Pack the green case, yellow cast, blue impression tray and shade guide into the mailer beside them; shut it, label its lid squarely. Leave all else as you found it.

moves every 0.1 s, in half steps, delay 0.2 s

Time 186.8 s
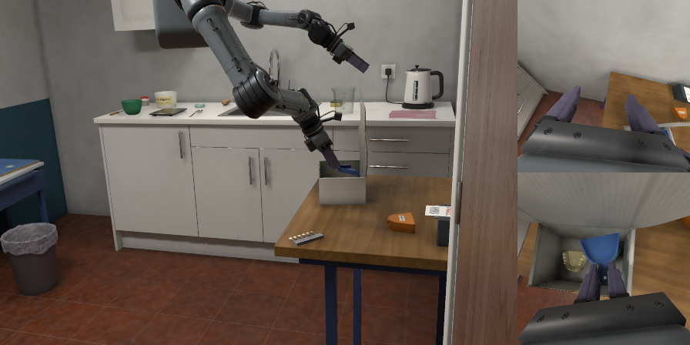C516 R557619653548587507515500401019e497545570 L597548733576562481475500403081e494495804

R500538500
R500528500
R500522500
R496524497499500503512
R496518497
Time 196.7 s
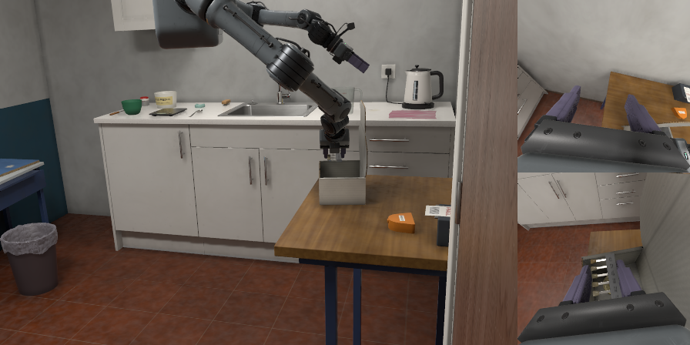C516 R559616681508570571599500488046e519530576 L597548733576562481475500403081e494495804

R500566500479500502500
R500552500489502501500
R499540498
R500528500500500500512
R500514500
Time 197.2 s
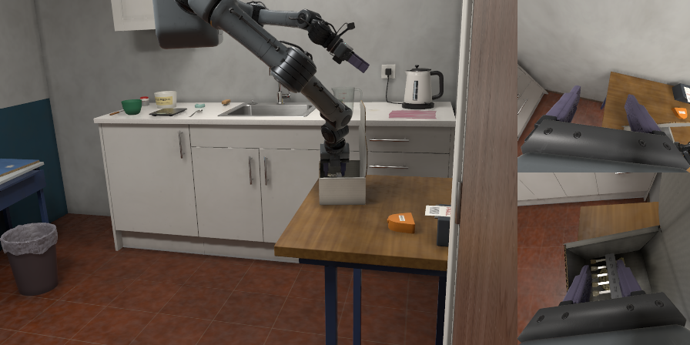C516 R560633682507582557599500488046e521533590 L597548733576562481475500403081e494495804

hold
hold
hold
hold
hold
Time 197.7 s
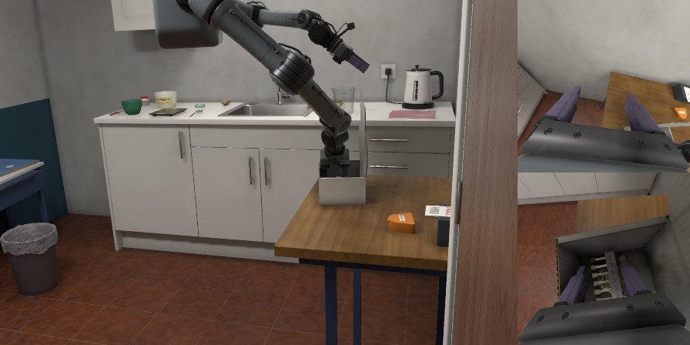C516 R559637682507582557599500488058e520535592 L597548733576562481475500403081e494495804

hold
R500472500 L499512494500512500460
R500444500 L495526487500524500460
R503420496 L494534483500530500460
R499410489500500500482 L493536481500532500500
R496418462504500500500 L495538480500534500475
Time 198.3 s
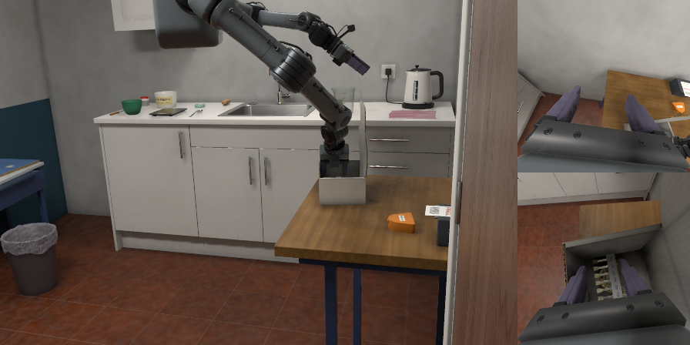C516 R560631682507582557599500488058e521532588 L597551731574562474467500406080e493496804

R496434430506500499500 L491540478500536500500
R494448409509498500500 L489540479500536500500
R492452405511498499500 L490540480500536500500
R493456403511500499500 L490540480501536502500
R492458401511500499500 L490542480501536502500
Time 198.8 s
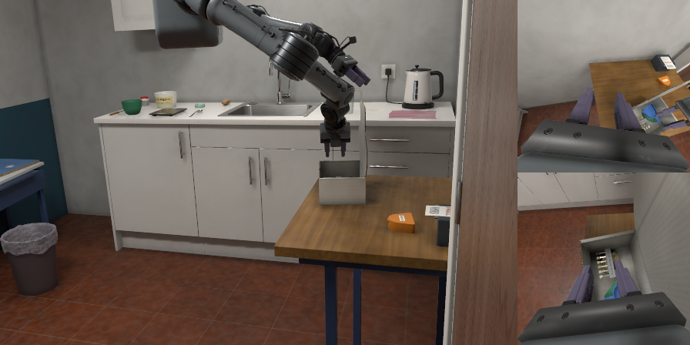C516 R559610668508580560599500488040e520522568 L595561726562562452438500421040e493498803

R492458401511500499500 L491540482500536500500
R493458403509500500500 L491540482500536500500
R496458403509498500500 L489540483501536502500
R499460402511498499500 L489540483503536501500
R508466402512500501500 L489540483502536499500
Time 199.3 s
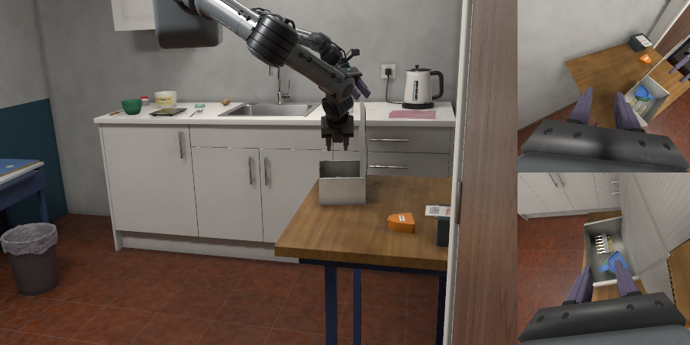C516 R557598641509574567599499488040e506512544 L592573721541563434415500447040e499502799

R522476406512500501500 L489542483500536500500
R550500423509500500500 L490540485501536502500
R570524444506500499500 L490538485501536502500
R570530469506500499500 L491538487500534500500
R555528481 L489540488500534500500
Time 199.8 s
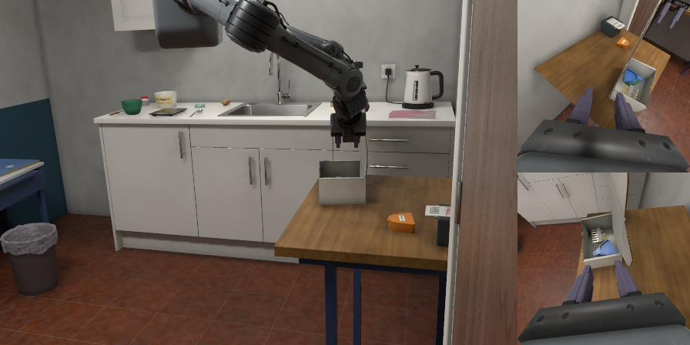C516 R562591615509567574599500488040e497504535 L589584716516564425402500479040e511505789

R530518489 L489536488503532501500
L492528488503526501500
L495516494500514500500
hold
R501500502
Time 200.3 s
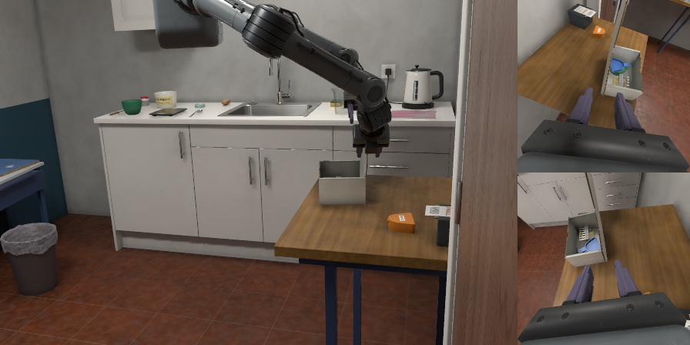C516 R574597610509564576599500488040e505508542 L586593713493564424400500509040e524505773

L500500500
R501502502 L500502496
R502514517 L499514485
R504526534 L497526472
R504532543 L494534462
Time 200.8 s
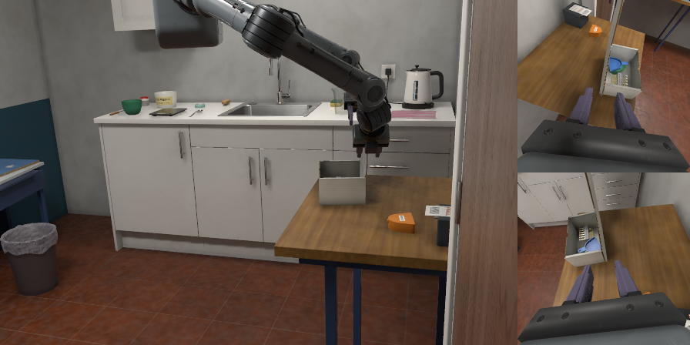C516 R574597611509565576599500488040e505508542 L586594712492564424401500511040e525506772

R506536542 L495536460
R505534540 L495534460
R505530536 L496530466
R502518521 L497518481
hold
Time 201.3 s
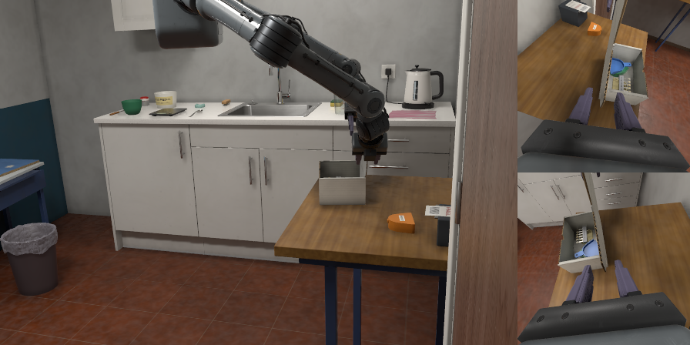C516 R575605621509565576599500488040e510514549 L585603703491564423401500511040e526512765

L500500500
R500500500500500500460 L500500500500500500460
hold
hold
hold
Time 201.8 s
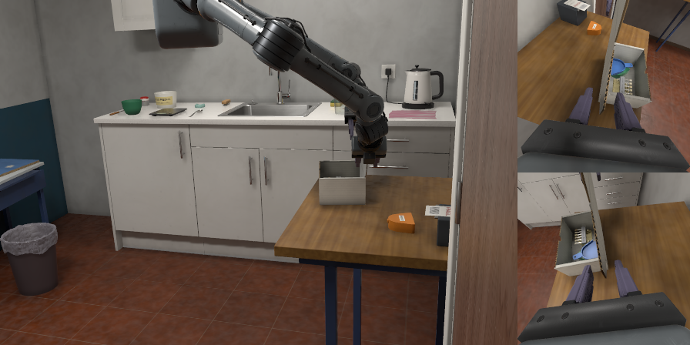C516 R576608624509565576599500488040e511516551 L585605700492564424401500511040e526513763

hold
hold
hold
hold
hold
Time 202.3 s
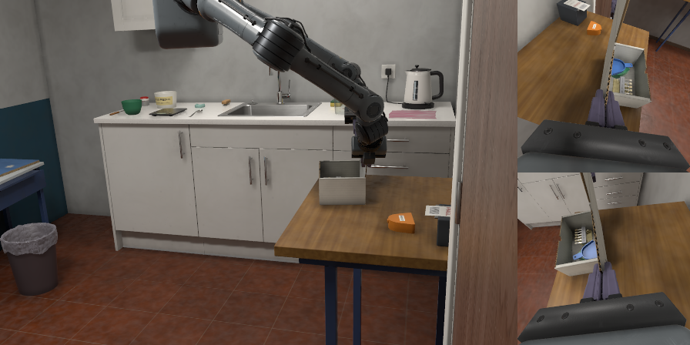C516 R576608624509565576599500488006e511516551 L585605700492564424401500511006e526513763

hold
R496500500500508500500 L496500500500492500500
R490500503500518500500 L492500502500482500500
R486500503500522500500 L489500501501478502500
R486500503500524500500 L488500499501478502500
R488500504502524499500 L488500499500476500500
R487500505502526499500 L488500499500474500500
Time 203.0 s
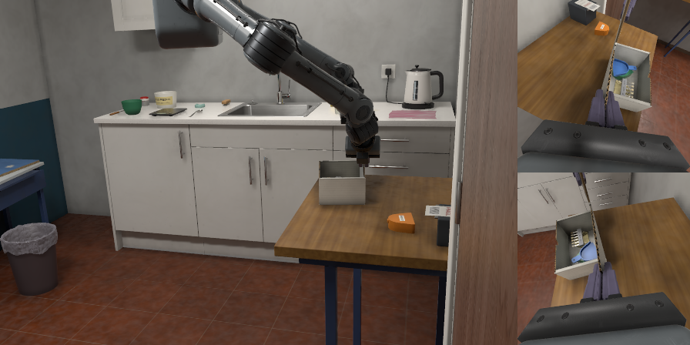C516 R574608624519565574597500475006e505517547 L583605700501564423400500498006e521515771

R486500507500528500500 L488500499500472500500
R484500508500530500500e471502483 L487500497500470500500
R483500511500530500500 L487500496500468500500
R486500512500532500500 L486500494498466501500
R485500514500534500500 L486500494498466501500
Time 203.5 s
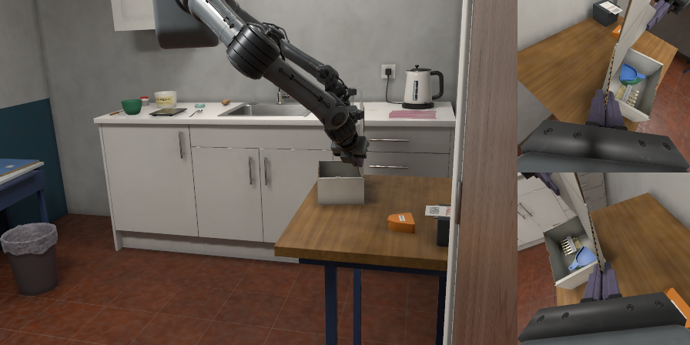C516 R570608626538565566587500450006e496518541 L580605700521565427404500473006e510518782

R486500516502536499500 L487500491499464498500
R486502516502538499500 L487500488499462498500
R487500518500538500500 L487500488500464500500
R489500519500536500500 L487500488500464500500
R490500521499536498500 L488500486499462498500
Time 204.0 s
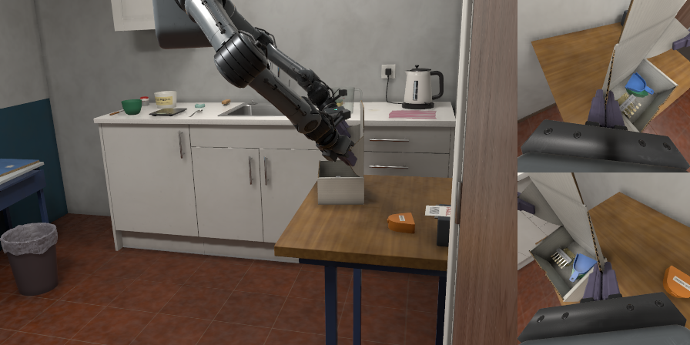C516 R566608629558565550565500424006e489522540 L576605698545565438419500441006e499523788

R490500521499538498500 L489500483499464498500
R492500520500536500500 L489500483499466498500
R497500520500534500500 L492500484499466498500
R497500520499534498500 L494500483500466500500
R497502520499532498500 L494502483500470500500
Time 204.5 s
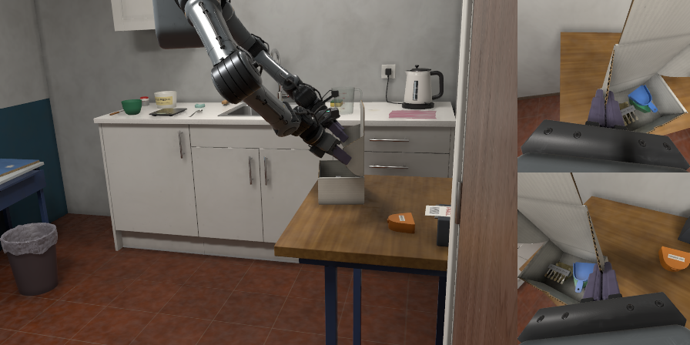C516 R563607633571565527535500406006e486532546 L573605695564564457444500417006e493529787

R498500519499530498500 L495502485499472498500
R498500519500528500500 L495500485499472498500
R499500516500526500500 L497500486500474500500
R501500515497524499500 L497502486500476500500
R503500514497524499500 L498502487500478500500
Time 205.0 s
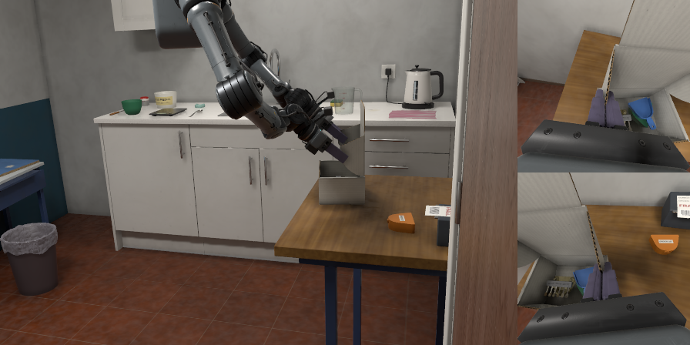C516 R562608638576565506507501400006e486543559 L571605692573564478471500404006e491538780

R504500516500522500500 L498502487500478500500
R503502514499520498500 L498502487500480500500
R500502509497512495500 L495504491500488496500
R497506504498504492500 L494506496500498491500
R495508503498500487500 L492508497498502487500
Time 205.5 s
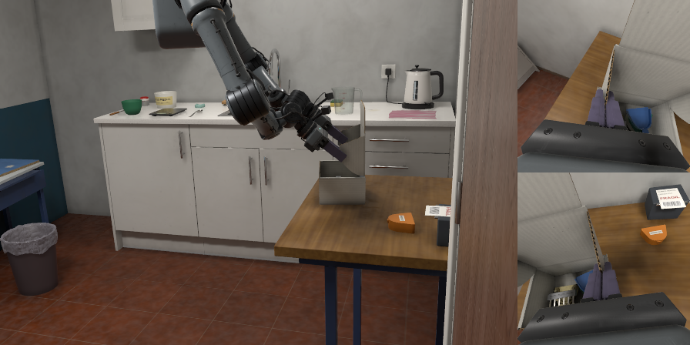C516 R562608641576564489486500401006e491550574 L571605689577564493491500400006e493544770

R492510502498500483500 L490510498498502483500
R490512503496500479500 L488512499498500479500
R490516503496500475500 L484514499498500474500e496516475
R488518504496500471500e464526534 L484518499497500472500
R487520502495500469500e452528538 L485518501496500471500
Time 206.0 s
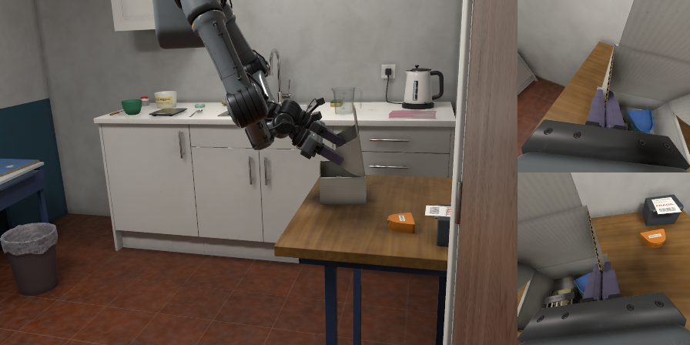C516 R560611642585551488485501401006e490553580 L568607689586551492492499400006e493546766

R487520502496500471500e453524540 L483520502496500471500
R490518503495500473500e456520542 L487518500497500472500
R492516502497500477500e464516540 L488516499498500479500
R494514501497500481500e475512535 L490514498500500482500e473522469
R497510499497500486500e481508528 L493512499499500485500e471520474
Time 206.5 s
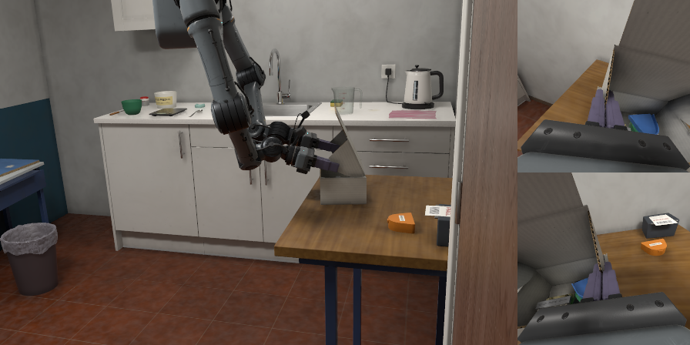C516 R557616642596526486485501401006e479560591 L564612690596526491491498400006e489552757

R496508500499500489500e483506524 L495508498499500489500e477514480
R498504501e491502513 L497506499
hold
hold
hold
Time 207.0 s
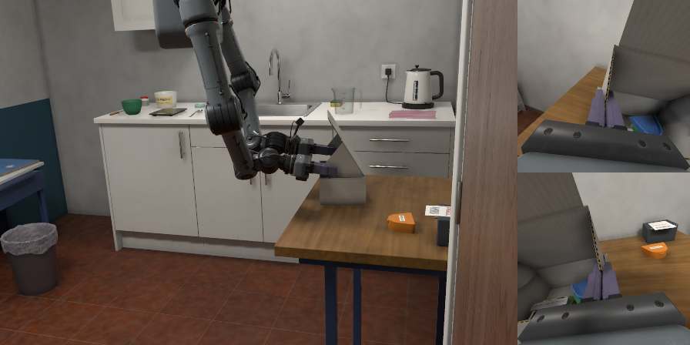C516 R556618642598516486486502401006e473562598 L563614690598516491491498400006e483557751

L500502500502502499518
hold
hold
hold
L496498500
L473494505e475504513
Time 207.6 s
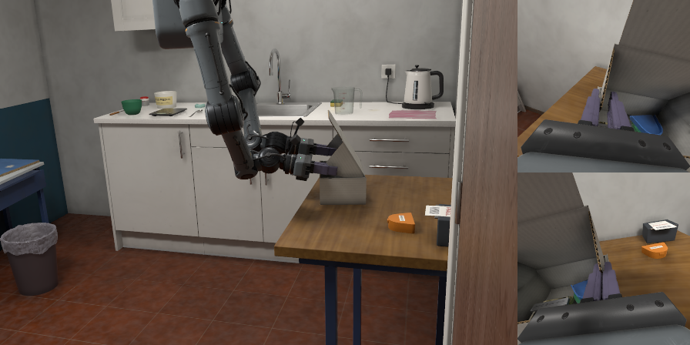C516 R556618642598516486486502401006e474562598 L563614690598516490490499400024e483556751

L451492509500504500500e452506529
R498502501 L442488518504512503500e449496558
L452484529505518506500e461478583
L477482539507526510500e492456598
L501482538506532512500
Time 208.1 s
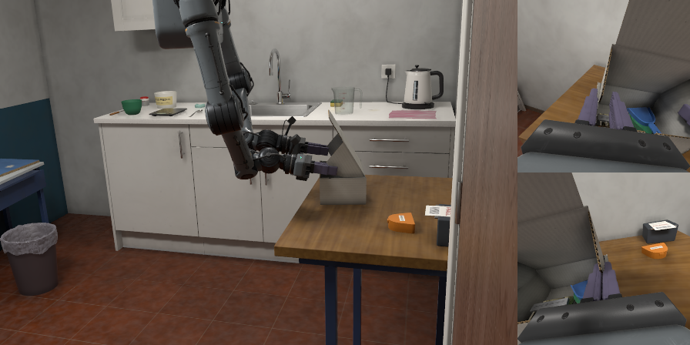C516 R556618642598516486486502401006e474562598 L554613691598517487486500401024e475557758

L514480536507534514500
L514478531508536516500
L515474526508536516500
L518470518508536516540
L518466509506536517540
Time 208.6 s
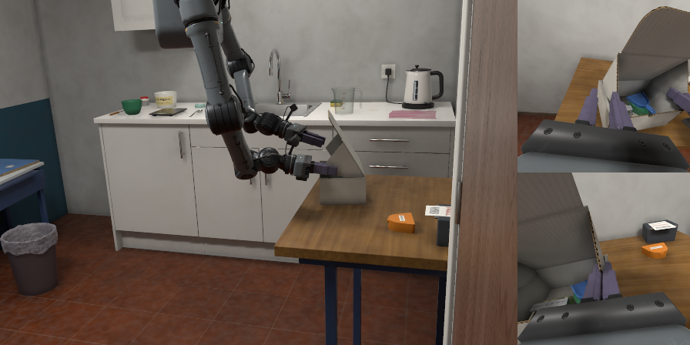C516 R556618642598516486486502401006e473562598 L553607701587530462459503409024e478540784

L520462503506534517540
L521458496508534516540
L522454491508536516540
L524452490508536516537
L523450488508534516500
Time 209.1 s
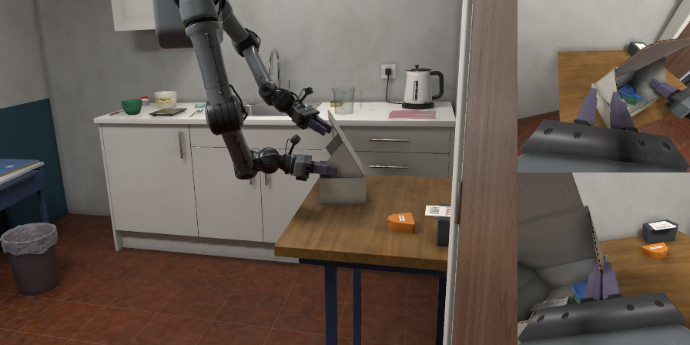C516 R556618642598516486486502401006e473562598 L558597703566545439432501427034e485519798

L524450486508534516500
L524450481508536516500
L524452477508536516500
L525456469506534517500
L526466458508534516500
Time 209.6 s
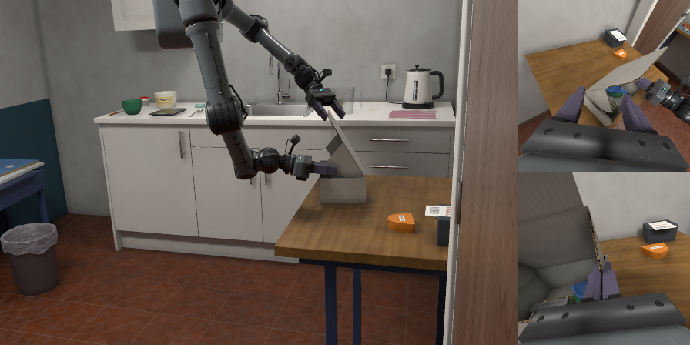C516 R556618642598516486486502401006e473562598 L563584699536557426412494453071e495506800

L525478443508532516500
L521496427506526512500e584492428
L513512419505518509500
L497524432503512505500
L482530451502510504500
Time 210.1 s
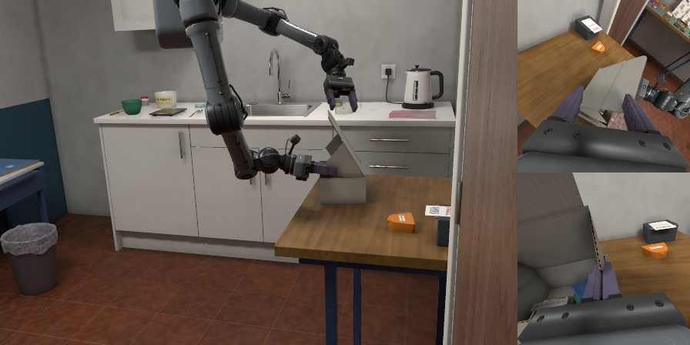C516 R556618642598516486486502401006e473562598 L570577686504565424403483480071e515502787

L469534478
L464534496
L464544505
L472552503
L485556501502500499500
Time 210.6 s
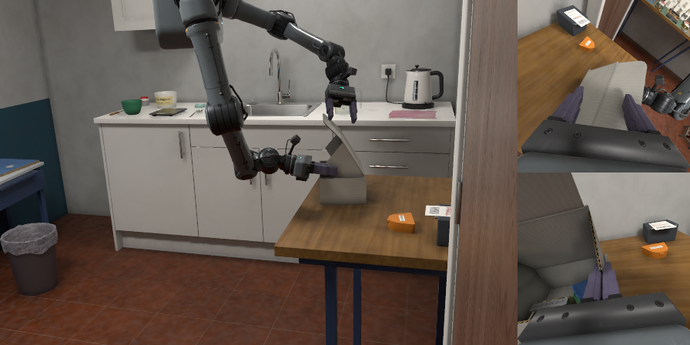C516 R556618642598516486486502401006e473562598 L565584675497566425403480487071e520506778

L496556500
L505554502
L514548502501498497491
L514534502501498488500
L510520502500500478480
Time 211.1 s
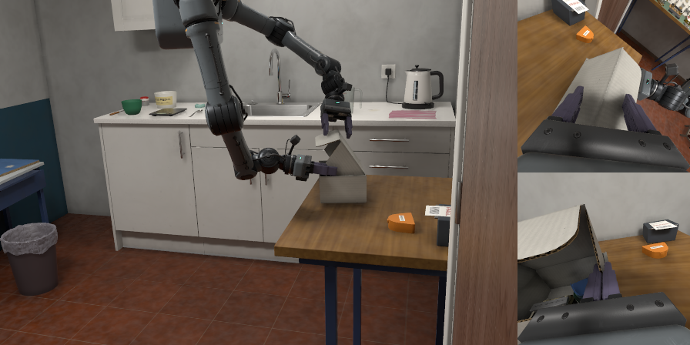C516 R556618643598516486486502401006e474562598 L562597675496566425403480488071e520512775

L508514503499500471500
L510510502497498472472
L512508501499498476500
L507506501499500480500
L503504501499500489497
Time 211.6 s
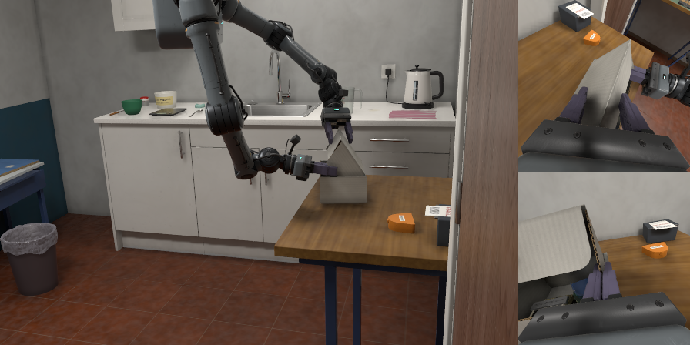C516 R556618642598516486486502401006e474562598 L565602675508564424401497487051e517516776

hold
hold
R500498500499500498514
hold
hold
R500500500500500500500
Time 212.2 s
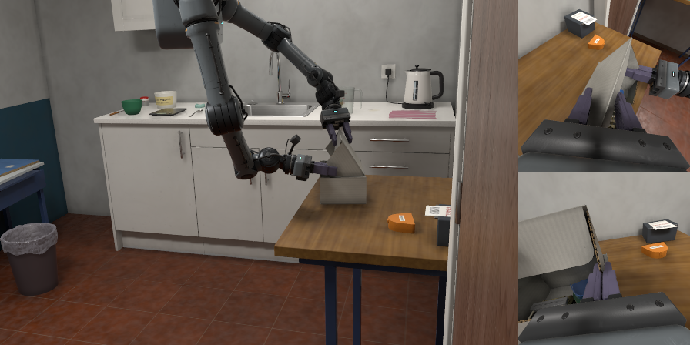C516 R556618642598516486486502401006e474562598 L566603674514563423401506487042e516517777

hold
hold
R485498501
R461492507e460504496
R436482499e429504480 L499504503500498496500
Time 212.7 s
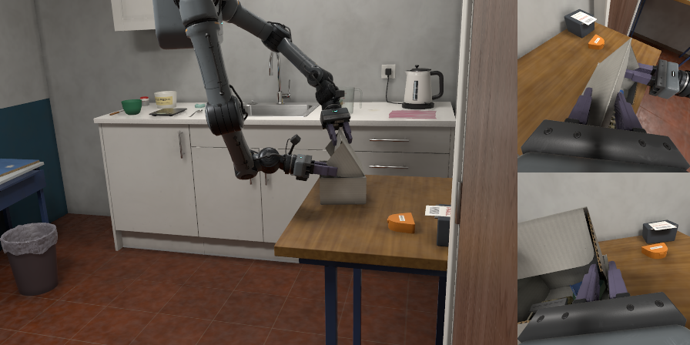C516 R556618642598516486486502401020e474562598 L566603674514563423401506487042e516517777

R421468482e414500459 L495508503499498489500
R431460466e418494445 L487516502500498482500
R451460460e433488447 L479522504497498472500
R472470467e453488461 L478528505496498466500
R486486482e478492482 L478530505497498463500
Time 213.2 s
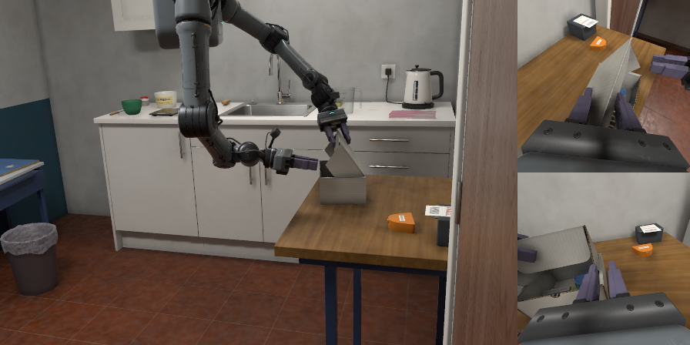C516 R539610638598517486486502401020e456562590 L564604675521560423402516487042e513518779

L479532504497498463509
L482532505498500465500
L482530505499500476518
L484524504500498496500
L487518505502498513516
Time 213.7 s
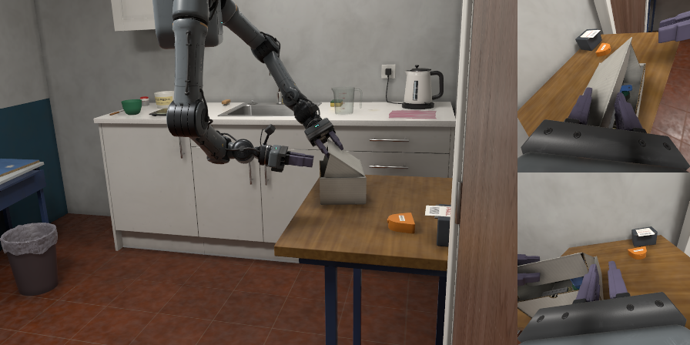C516 R537608635598516486486501401020e450561585 L559611675539547421413547486046e505527780

L488514506504498521500
L488512506503498523506
L486514507503500528500
L484512508505500531500
L488508506505498531500
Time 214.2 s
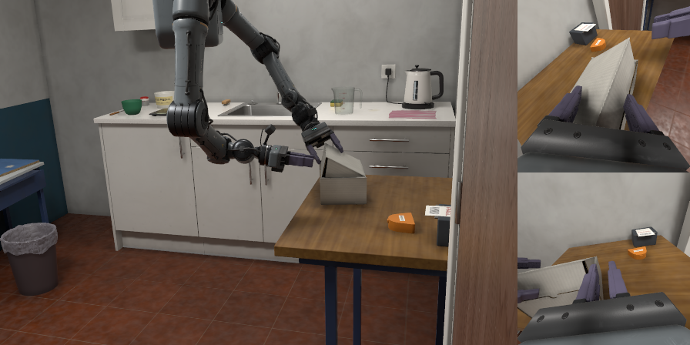C516 R537607635598516486486502401020e450561585 L555615676533553421408536485077e504528780

L489510505505498531500
L493514504503500528500
L495518503502500521500
L494522501502500513500
L496520500501500506500
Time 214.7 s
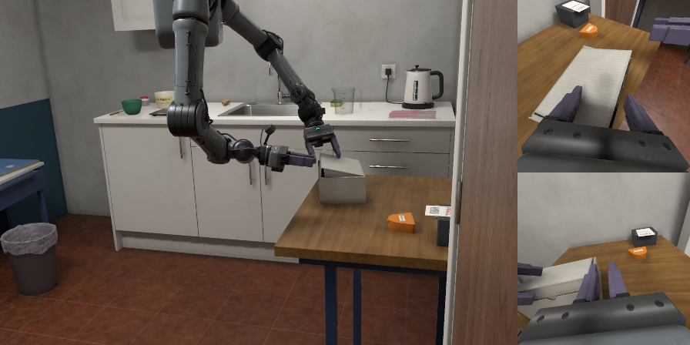C516 R537607635598516486486502401020e450561585 L553618677518561423402511486076e508525779

L497516499
L498512501
L498508501
hold
hold
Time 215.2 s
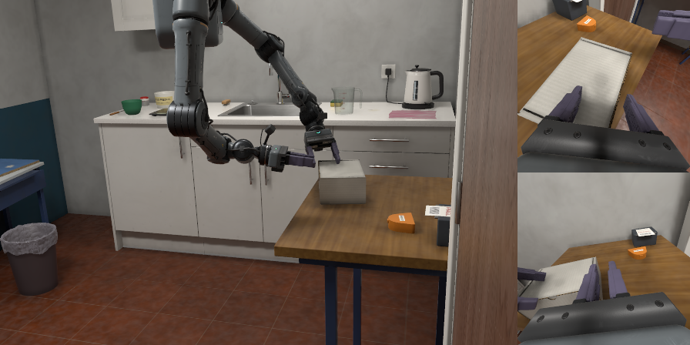C516 R537607635598516486486502401020e450561585 L552622677515563424401507486076e508527777

R516504483511504499510e494500496 L500478504
R533508468523508497500e487498496 L496448511
R542510459530510494500e482498500 L487422514
R543512456533510494500e489498501 L469412509
R541514452533512494500 L453410504
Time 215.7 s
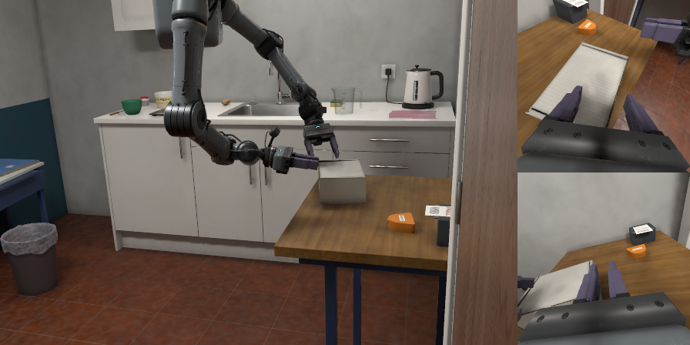C516 R542609630597516484482513403020e449560585 L551614678515563424401507486076e508524780

R544514451533512494500 L447414498
R547514451534512496500 L452426498
R547512451534512496500 L463444498
R545512452535512494500 L479470499
R545514452535512494500e526500489
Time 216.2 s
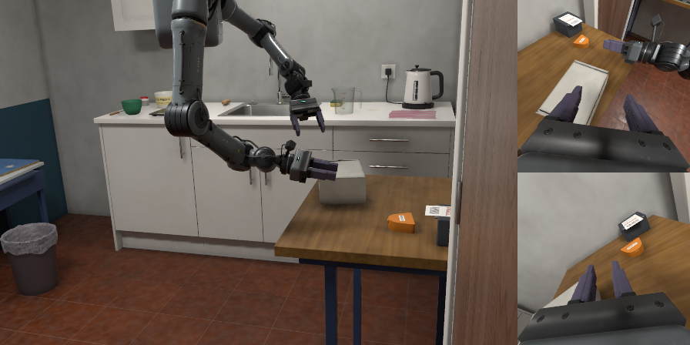C516 R554612617596517478473544414030e450560584 L539592679516563424401507485076e502512793

R547514451534512496500e529500487 L499500498e506494499
R546514450534512496500 Le506494499
R545514452533512494500
R544516453533512494500
R546514454534512496500
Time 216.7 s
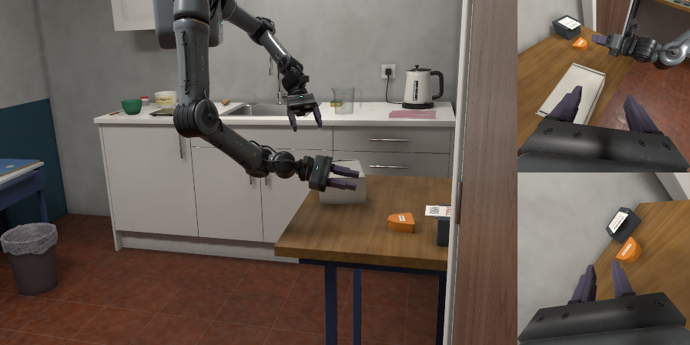C516 R567616604594520473467571437030e456560582 L537589679515563424401507486076e501510794

R547514451534512496500
R545514452535512494500
R545514452535512494500
R545514452534512496500
R545514452534510496500
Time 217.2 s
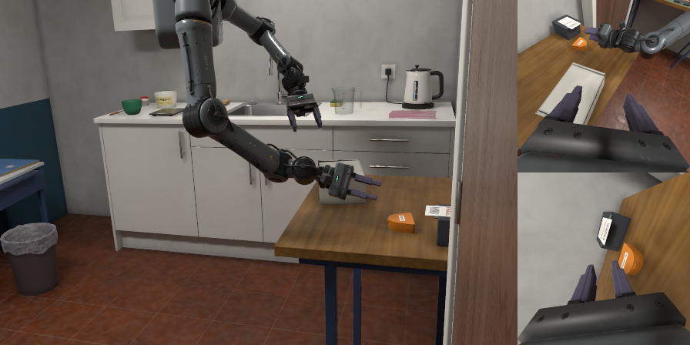C516 R580620591592524470467588468030e462560582 L537589679515563424401507486076e501510794

R544514455533510494500
R543514456533512494500
R538512460529510496500
R534510465525508496500
R520506478515506499500 L500500500
